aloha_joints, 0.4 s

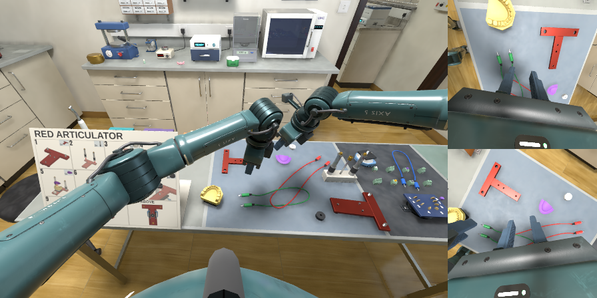R joints 100 41 -114 89 -93 49 10, 589 -191 171, 38 18 -91, 63 -77 11, 31. L joints 68 -8 -70 63 -130 97 137, 516 -82 143, 17 5 -98, 95 -28 15, 32. Torso joints 501. Base. Head 0 42. Camera 113 0 576, 74 0 -67, 0 -100 0
[1.191, -0.136, -1.223, 1.099, -2.276, 1.699, 2.395, 0.29, 1.737, 0.710, -1.997, 1.549, -1.620, 0.862, 0.177, 0.29, 0.501, 0.000, 0.000, 0.000, 0.000, 0.734]

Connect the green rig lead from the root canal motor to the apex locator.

[1.069, -0.217, -1.225, 0.999, -2.295, 1.762, 2.748, 0.29, 1.738, 0.709, -1.997, 1.549, -1.620, 0.862, 0.177, 0.29, 0.501, 0.000, 0.000, 0.000, 0.000, 0.734]
